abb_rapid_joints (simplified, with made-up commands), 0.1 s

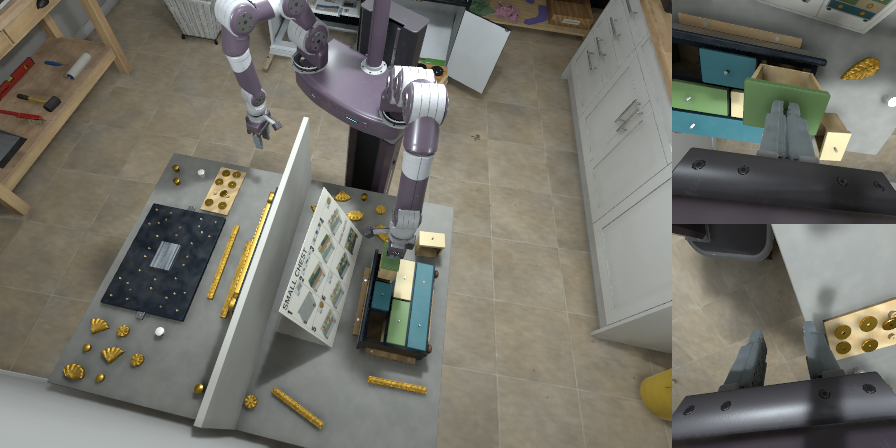R joints 11 27 47 113 -1 -8 64, 292 -234 150, 1 0 -100, 96 27 1, 43. L joints 35 52 -3 106 0 25 81, 399 429 219, 0 0 -100, -90 -44 0, 5. Torso joints 924. Base. Camera 900 573 1255, -40 -29 -87, -63 78 3
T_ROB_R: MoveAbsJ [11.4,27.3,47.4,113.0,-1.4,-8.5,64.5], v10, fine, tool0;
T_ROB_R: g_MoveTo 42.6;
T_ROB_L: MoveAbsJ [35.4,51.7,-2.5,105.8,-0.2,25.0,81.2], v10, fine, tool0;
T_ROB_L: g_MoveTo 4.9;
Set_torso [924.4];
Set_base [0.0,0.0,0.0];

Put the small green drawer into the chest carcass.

T_ROB_R: MoveAbsJ [11.3,27.3,47.4,113.0,-1.3,-8.5,64.4], v10, fine, tool0;
T_ROB_L: MoveAbsJ [36.9,51.9,-2.2,106.0,5.0,24.0,74.9], v60, fine, tool0;
T_ROB_L: g_MoveTo 0.0;
Set_base [-0.1,-0.1,0.0];
